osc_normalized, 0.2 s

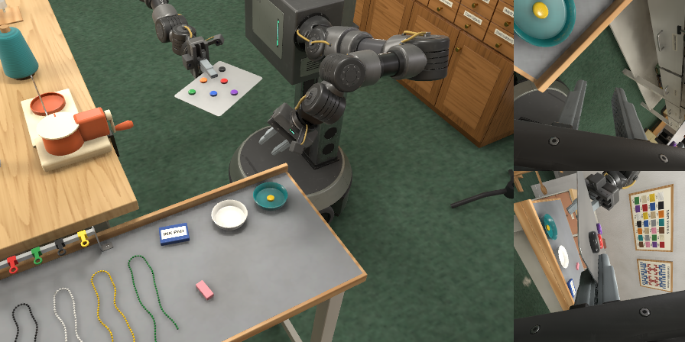R 441 261 191, -2 100 0, 0 0 100, 1. L 401 521 130, 38 -46 -80, 52 -61 60, 32. Camera 831 1289 946, -32 -62 -72, -89 46 0

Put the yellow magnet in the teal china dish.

[-0.001, 0.015, 0.000, 0.000, 0.000, 0.000, 0.99, -0.038, -0.091, 0.107, -0.174, -0.147, -0.010, 0.42]
